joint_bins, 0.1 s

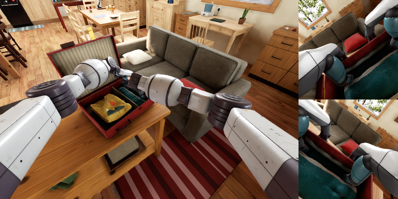R joints 88 13 -83 71 27 -84 98, 871 24 812, 6 2 -100, 82 -58 4, 38, tips 21 28 153, 30 87 154, 6 87 154. L joints 94 17 -81 30 112 -50 -54, 982 146 814, 0 -6 -100, -63 78 -5, 38, tips 21 -29 153, 30 -87 154, 6 -87 155. Torso joints 484. Base. Head 0 45. Camera 195 0 1450, 71 0 -71, 0 -100 0

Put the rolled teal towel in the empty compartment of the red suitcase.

128 128 128 128 128 128 128 75 128 130 128 128 126 128 128 125 128 128 128 128 128 128 128 128 73 128 125 128 128 130 128 129 131 128 128 128 128 128 128 128
